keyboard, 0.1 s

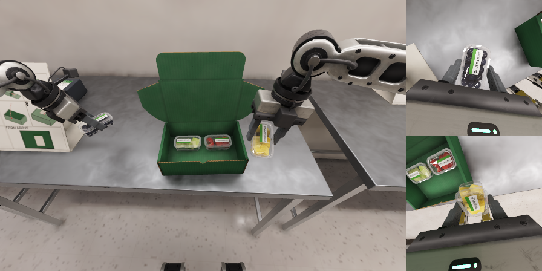R 156 311 274, -13 99 -2, 99 13 -7, 58. L -355 358 381, 29 91 28, 76 -4 -65, 58. Base. Head 0 48. Camera 478, 0 74 67, 100 0 0

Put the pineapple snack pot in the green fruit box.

R> a9 f3 w4 k2 e8 j2 x3 L> x3
